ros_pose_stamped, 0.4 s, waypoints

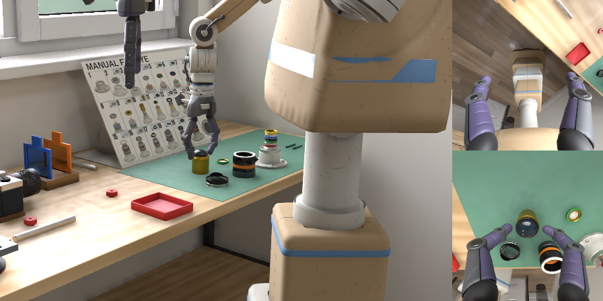R 217 -593 56, 0 0 -100, -69 -72 0, 53, tips 0 -35 146, 0 34 147. L 347 -13 351, 0 0 -100, 0 -100 0, 126, tips 0 75 146, 0 -74 147. Base. Camera 260 1179 546, -6 -96 -26, -100 5 3
right_pose: {position: {x: 0.2169, y: -0.5926, z: 0.0565}, orientation: {x: 0.927, y: -0.374, z: 0.000, w: 0.000}}
right_gripper: {position: 0.0530}
right_thumb: {thumb_x: 0.0000, thumb_y: -0.0351, thumb_z: 0.1462}
right_index: {index_x: 0.0000, index_y: 0.0344, index_z: 0.1466}
left_pose: {position: {x: 0.3471, y: -0.0131, z: 0.3512}, orientation: {x: -1.000, y: 0.000, z: 0.000, w: 0.000}}
left_gripper: {position: 0.1261}
left_thumb: {thumb_x: 0.0000, thumb_y: 0.0746, thumb_z: 0.1460}
left_index: {index_x: 0.0000, index_y: -0.0740, index_z: 0.1466}
base: {forward: 0.0000, left: 0.0000, turn_left: 0.000}

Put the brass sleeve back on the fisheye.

right_pose: {position: {x: 0.2165, y: -0.5928, z: 0.0308}, orientation: {x: 0.927, y: -0.374, z: 0.001, w: 0.001}}
right_gripper: {position: 0.0534}
right_thumb: {thumb_x: 0.0000, thumb_y: -0.0353, thumb_z: 0.1463}
right_index: {index_x: 0.0000, index_y: 0.0347, index_z: 0.1466}
left_pose: {position: {x: 0.3471, y: -0.0131, z: 0.3512}, orientation: {x: -1.000, y: 0.000, z: 0.001, w: 0.000}}
